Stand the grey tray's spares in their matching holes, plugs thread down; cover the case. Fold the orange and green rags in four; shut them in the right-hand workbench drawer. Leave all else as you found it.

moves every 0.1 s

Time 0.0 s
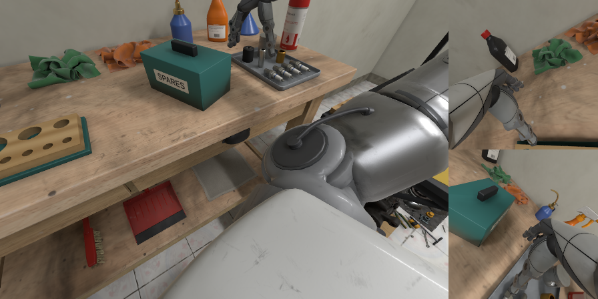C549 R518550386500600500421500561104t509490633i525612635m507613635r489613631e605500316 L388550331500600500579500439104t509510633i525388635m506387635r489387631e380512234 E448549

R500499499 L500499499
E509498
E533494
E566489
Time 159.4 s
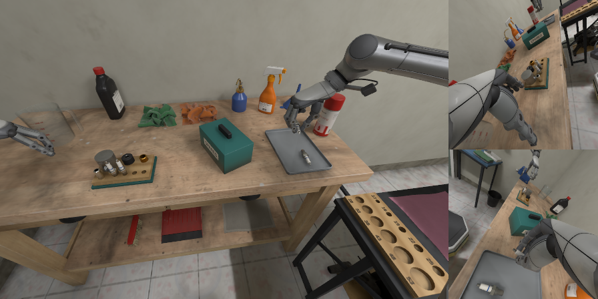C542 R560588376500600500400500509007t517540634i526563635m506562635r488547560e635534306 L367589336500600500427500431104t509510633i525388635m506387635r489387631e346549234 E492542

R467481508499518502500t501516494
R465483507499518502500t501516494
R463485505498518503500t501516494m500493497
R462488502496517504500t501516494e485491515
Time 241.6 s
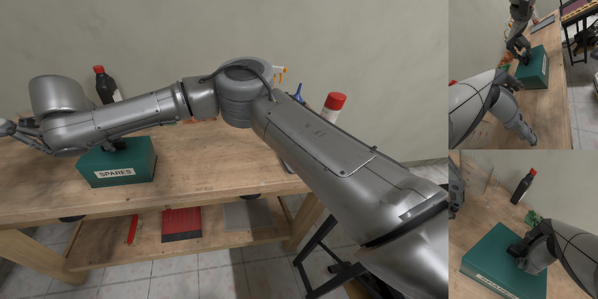C542 R417594358501600503483498598011t516535633i525562635m507562635r489547560e512540334 L368588337500600500427500431104t509510633i525388635m506387635r489387631e347548235 E492542

Rt500499500i500500499m500500499
Ri500501500m500501500
R501499499
R501499499t500500499i500501500m500501500
Rt500498500i500503500m500503500
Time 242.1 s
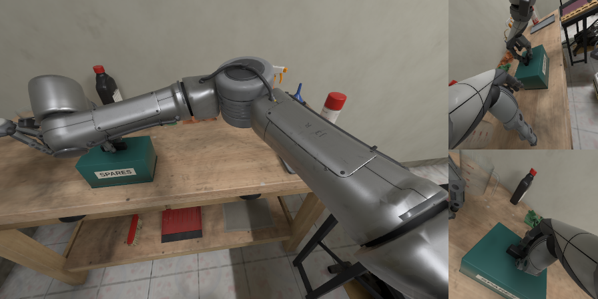C542 R417594358501600503483497598015t516533634i526564635m507563635r489547560e512540334 L368588336500600500427500431104t509510633i525388635m506387635r489387631e347548234 E492542

Rt499493500i500508500m499510500r500499503
Rt498490500i500511500m500513500r500497506
Rt498488500i500513500m500513500r500497507
Rt499493500r500498507
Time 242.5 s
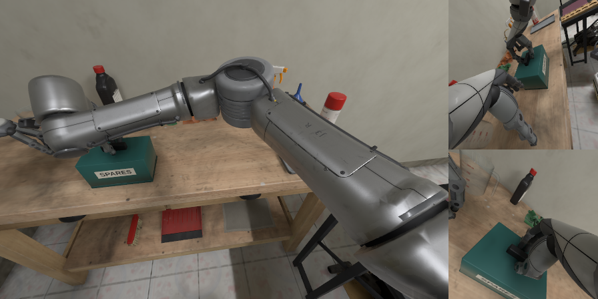C542 R417594358501600503483497598036t514524634i526575635m507576635r489544565e512540334 L368588336500600500427500431104t509510633i525388635m506387635r489387631e347548234 E492542

Rt500497500m500504500r500499505
Ri500502500r500500504
hold
hold
hold
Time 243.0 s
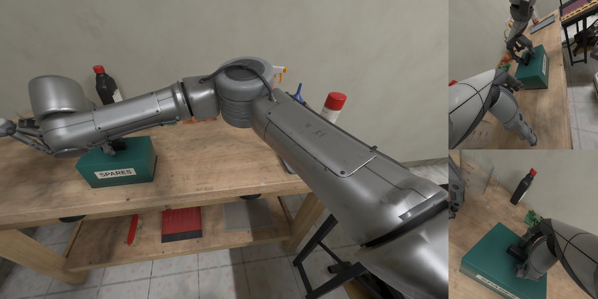C542 R417594358501600503483497598043t514521634i526580635m507580635r489544571e512540334 L368588336500600500427500431104t509510633i525388635m506387635r489387631e347548234 E492542

R501488499
R503476500
R510467502500499500500
R520464505500497500500e516479505
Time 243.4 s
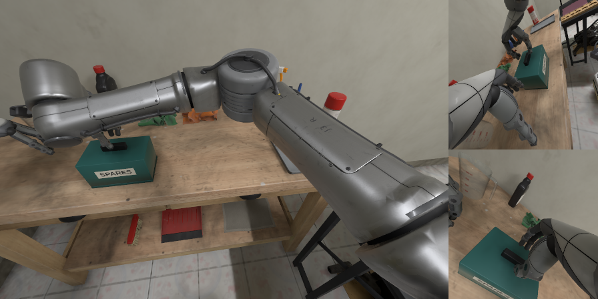C542 R418585359501600503482497598043t514521634i526580635m507580635r489544571e514536335 L368588336500600500427501431104t509510633i525388635m506387635r489387631e347548235 E492542

R533475510499496500500
R544491514499494500500
R549499516499494500500
R549500516499494500500e551504515
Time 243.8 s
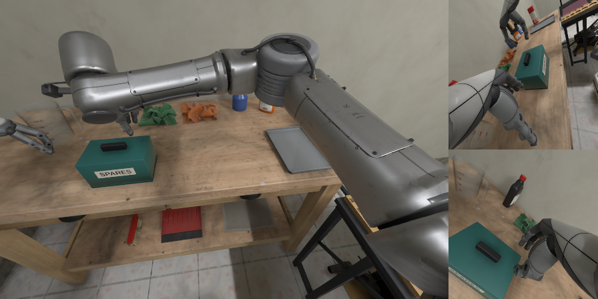C542 R432579364500600503475497597043t514521634i526580635m507580635r489544571e532532342 L368588336500600500427501431104t509510633i525388635m506387635r489387631e347548235 E492542

R549501515499494500500e550502511
R549501515499494499500
R549500515499493499500
R549500516499494500500
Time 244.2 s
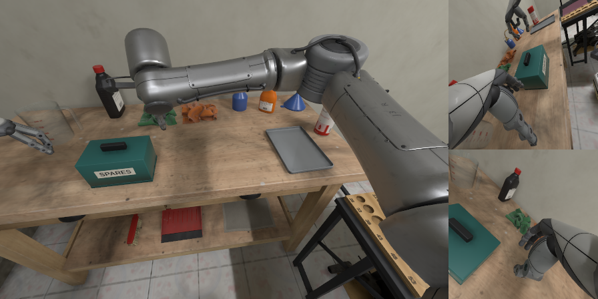C542 R456579372500600502465499594043t514521634i526580635m507580635r489544571e555534345 L368588336500600500427501431104t509510633i525388635m506387635r489387631e347548234 E492542

R549501516499494500500
R548500516500494500500e547503496
R549500516500494500500e547501493
R549501515499494499500
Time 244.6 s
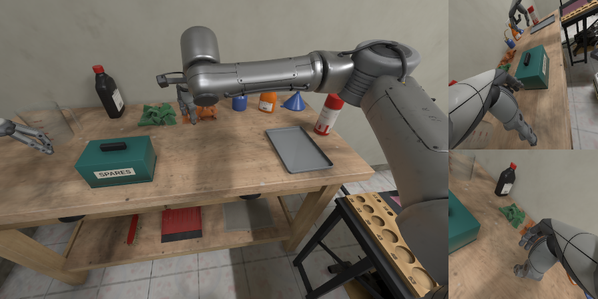C542 R476580379500600501456499590043t514521634i526580635m507580635r489544571e577535344 L368588336500600500427501431104t509510633i525388635m506387635r489387631e347548234 E492542

R549500515499494500500
R548501515499494500500
R542500514500495500500
R534500511500495500500
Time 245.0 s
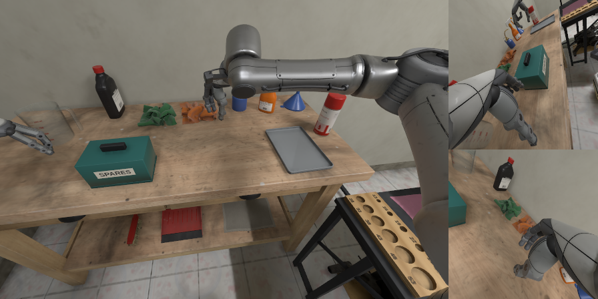C542 R496580386500600501448499586043t514521634i526580635m507580635r489544571e595537338 L367588336500600500427501431104t509510633i525388635m506387635r489387631e347548234 E492542

R526500508
R519499505499498500500e511497494
R510499503
hold
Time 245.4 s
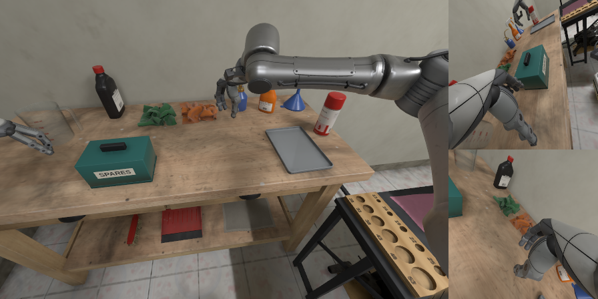C542 R504581389500600500445500583043t514521634i526580635m507580635r489544571e602537335 L367588336500600500427501431104t509510633i525388635m506387635r489387631e347548234 E492542

hold
hold
R502499498
R502495498e499497501 L502494499e500499503
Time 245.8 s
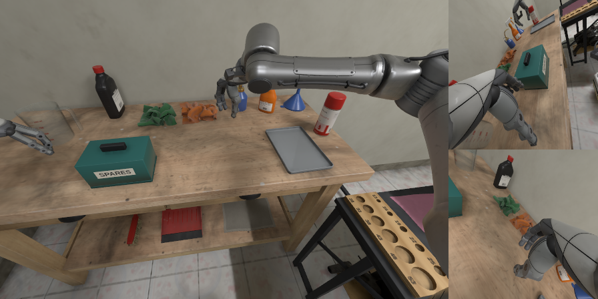C542 R504581389500600500445500584043t514521634i526580635m507580635r489544571e602537335 L367588336500600500427500431104t509510633i525388635m506387635r489387631e347548234 E492542

R501487499e498489501 L501486499e500491503
R501480499e498482501 L501479498e500485503
R501474499e498479501 L501474498e500482503
R501473499e498478501 L501473498e500481504
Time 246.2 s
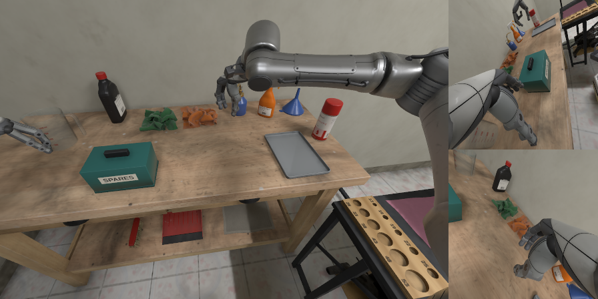C542 R504579389500600500445500584043t514521634i526580635m507580635r489544571e602537335 L367586336500600500427500431104t509510633i525388635m506387635r489387631e347549234 E492542

R502478499e498480501 L501477499e500483504
R502481499e498482501 L501481499e500485503
R501482499e498484501 L501483499e500486503
R501484499e498485501 L501483499e500487503
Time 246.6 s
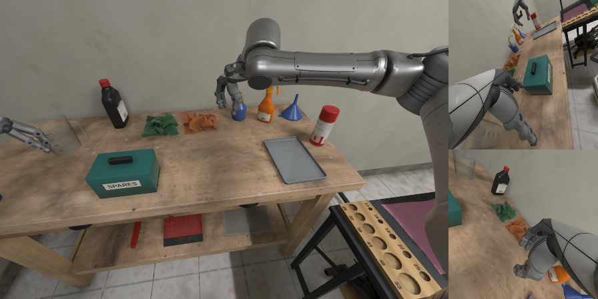C542 R504578389500600500445500584043t514521634i526580635m507580635r489544571e602536335 L367586336500600500427500431104t509510633i525388635m506387635r489387631e347548234 E492542

R501484499e498486501 L502483499e499488503
R501485499e498486502 L502484499e500488503
R502490499e499488502 L501489499e499489503
L501496498
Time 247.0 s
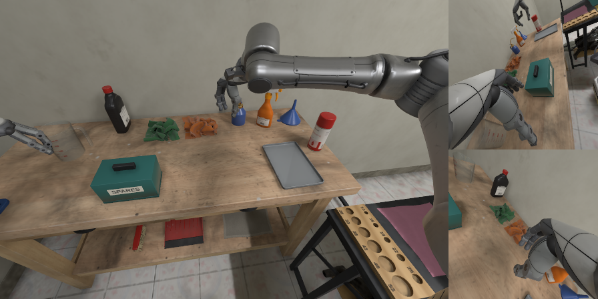C542 R504581389500600500445500584043t514521634i526580635m507580635r489544571e602538335 L367588336500600500427501431104t509510633i525388635m506387635r489387631e347549234 E492542

R501499499
hold
hold
hold
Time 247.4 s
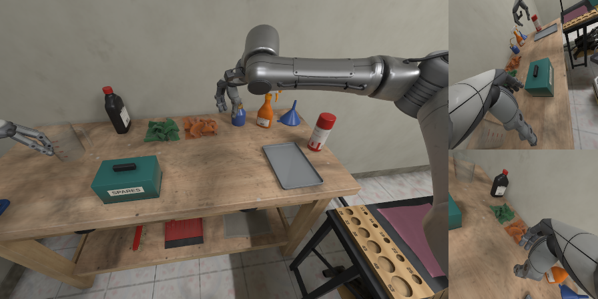C542 R504581389500600500445500584043t514521634i526580635m507580635r489544571e602537335 L367589336500600500427500431104t509510633i525388635m506387635r489387631e347549234 E492542

B503500500
B513500500
B525500500
B534500500
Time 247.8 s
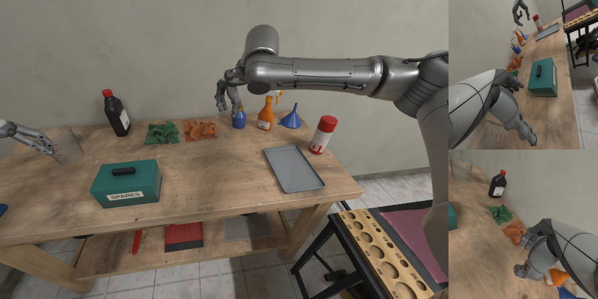C542 R504581390500600500445500584043t514521634i526580635m507580635r489544571e602538336 L367588337500600501427501431104t509510633i525388635m506387635r489387631e347549235 E492542

B536500500
B532500500
R502496494501500500500 B521500500
hold
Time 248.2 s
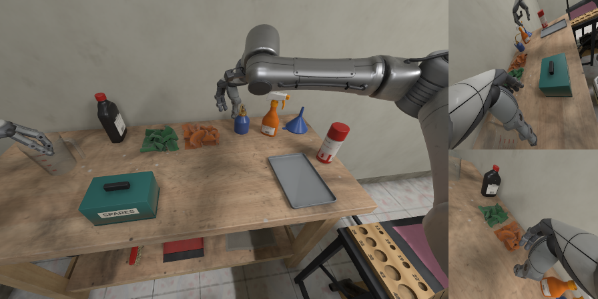C543 R504582388500600500445500584043t514521634i526580635m507580635r489544571e603537332 L368589335500600500427500431104t509510633i525388635m506387635r489387631e347548231 E492542

hold
R502497495
hold
hold
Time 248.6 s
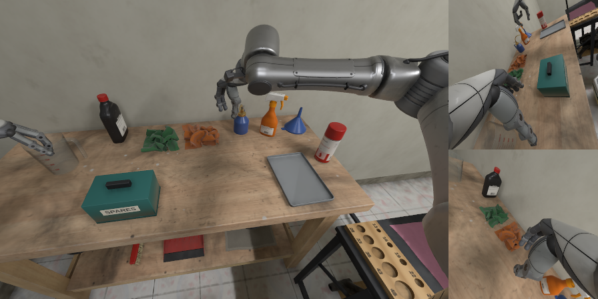C542 R504581389500600501445499584043t514521634i526580635m507580635r489544571e602538337 L367588336500600501427501431104t509510633i525388635m506387635r489387631e346549235 E492542

hold
hold
hold
hold
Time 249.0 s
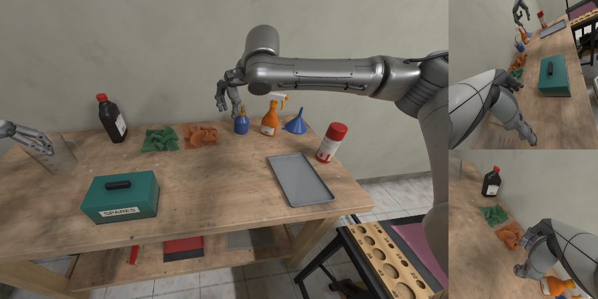C542 R504581389500600500445500584043t514521634i526580635m507580635r489544571e602537335 L367589336500600500427500431104t509510633i525388635m506387635r489387631e347548234 E492542

hold
hold
Lr500504501
Lr499525499
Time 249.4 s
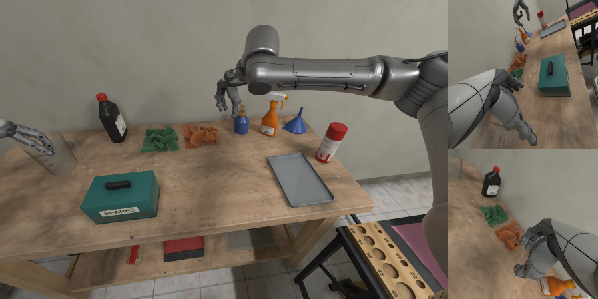C542 R504581389500600500445500584043t514521634i526580635m507580635r489544571e602537335 L367589336500600500427500431104t509510633i525388635m506387635r489389632e347549234 E492542

Li501500500r499561478
Lr500564450
Lr502541444
Lr502511461
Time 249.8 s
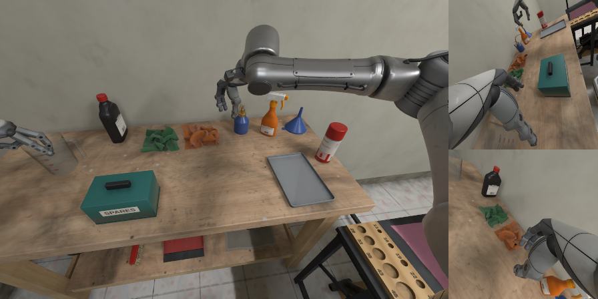C542 R504581389500600500445500584043t514521634i526580635m507580635r489544571e602537335 L367589336500600500427500431104t509510633i526388635m506387635r489457580e347549234 E492542

Lr501500485
Lr500500495
R501501499t500502500i500498500m500498500 L503499500t501496501i500503501m500502500
R499505500501498499500t501504501i500495500m500495500 L509499505t501492501i500507501m500506500r500500499
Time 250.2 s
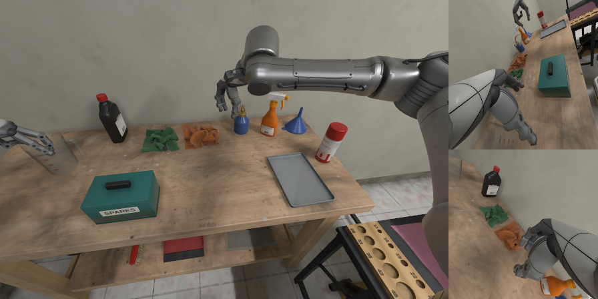C542 R504582389500600500445500584043t514521634i526580635m507580635r489544571e602538335 L368589336500600500427501431104t509509633i526388635m506388635r489457571e347549234 E492542

R497511501503495497500 L516501511t502490500i500510500m500509500
R495518502504493496500t501504500i500496500m500496500 L524502517500499500500t502489500i500510500m500511500
R493522503505492496500t500501500i500499500m500499500 L529503522t502490500i500509499m500511500
R492523504505491496500t500507499i499497500m500497499r500500499 L531502524500499500500t502490500i500509500m500511500
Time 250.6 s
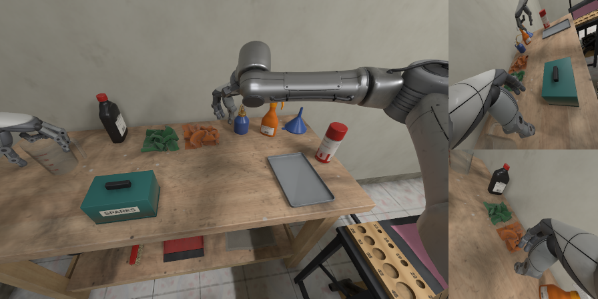C542 R501590391506600507436499577033t514525634i526575635m507575635r489544571e600542337 L378590345500600500428500430077t511495634i526402635m506401635r489457571e347555243 E492542

R492524503505491495500t500501500i500499500m500499500r500499500 L531502523501498500500t502490500i500510500m500511500
R493524502506491495500t500503500i500499500m500498500 L531502522t502490500i500511500m500511500
R493524502506491495500t500499500i500501500m500501500r500500501 L530503522501499500500t502490500i500511500m500511500
R493524503505492496500 L531503523500499500500t500499500i500501500m500501500
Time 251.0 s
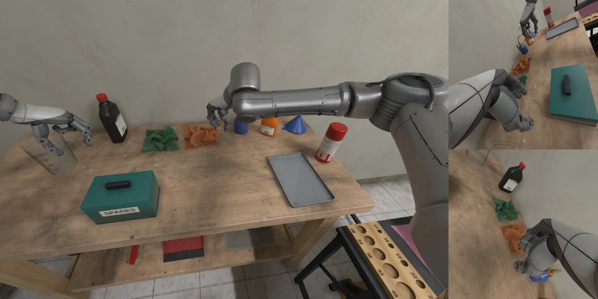C542 R497601393512598516426498567030t515528634i525574635m507573635r489543571e596548339 L391592356500600500430500429051t513483634i526415636m506415635r489457571e349562256 E492542

R493523503505492496500m500501500e490513505 L531503523500499500500t500490499i500504500m500505499r500500498
R493524504505491495500e490510505 L531503523501499500500t500501500m500502500r500500501
R493523504505491496500i500499500 L531504522501498500500t500497500i500505500m500505500r500500501
R494523506505492496500 L532506520501498500500t500497500m500502500r500500501
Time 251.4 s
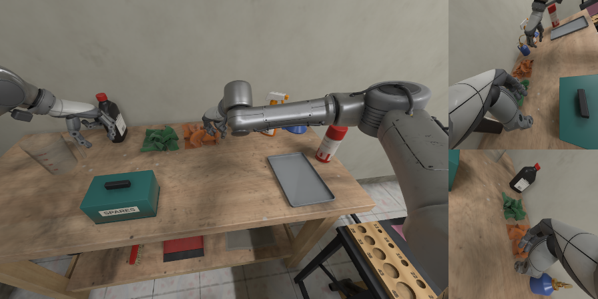C542 R494611395516596524418499557030t515528634i525574635m507574635r489543572e592553341 L404594366500600499431500427046t513481634i526418636m506418635r489457572e354567269 E492542

R495520509505492497500 L533505519501497500500t501484498i499508499m500507499r500500497
R496522510504492497500 L534509516501497500500t500500501i500501500m500501500r500500499
R498521513504493498500 L534510515501497500500t499503501
R498518515504494499500 L534512514500497500500r500500502
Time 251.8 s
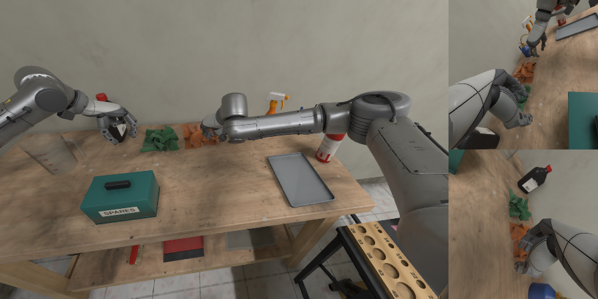C542 R492621401517593532412500548030t515528634i525573635m507574635r489543572e588558342 L418598374500600500435500424041t514478634i525420635m506420635r489457570e361572280 E492542

R499517517503494499500 L534512513500496500500
R499517517503494499500 L534512513501496500500
R500516517503495499500 L533510513501497500500
R500513514502496499500 L529508511501497500500
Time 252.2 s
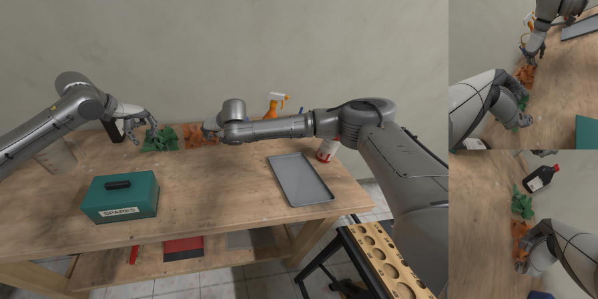C542 R491628409516592537409500540030t515528634i525573635m507574635r489543572e584563342 L432603380500600499439500421043t514479635i526420636m506419635r489457572e368577290 E492542

R500510511502496499500 L523507508
R500507508502497500500 L517506505501499500500
R500505505502498500500 L511503503501499500500
L506501501500499500500
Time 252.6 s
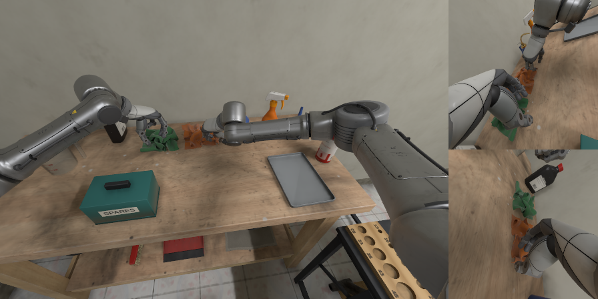C542 R491632413516591539407500537030t515528634i525573635m507574635r489543572e582565343 L439606383500600500440500420043t514479635i526420636m506419635r489457572e373580294 E492542

hold
R500499499
hold
R501500499
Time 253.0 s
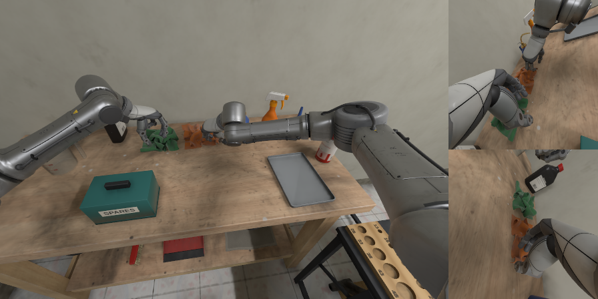C542 R490632413516590540407500537030t515528634i525573635m507574635r489543572e582565343 L439606383500600500440500420043t514479635i526420636m506419635r489457572e373580295 E492542

R502505500 L501499499
R503511503
R503515505e492507501
R503515508500500500500
